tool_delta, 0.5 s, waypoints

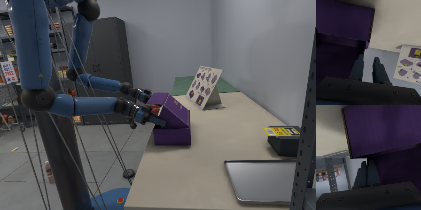R -4 312 770, 90 41 -17, 21 -4 98, 6. L -10 290 1018, 88 44 -16, 18 0 98, 25. Base. Camera 1222, -3 28 96, 100 9 0

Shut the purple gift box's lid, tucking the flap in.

R500500501500500500494 L494539505510509517475 B500500500
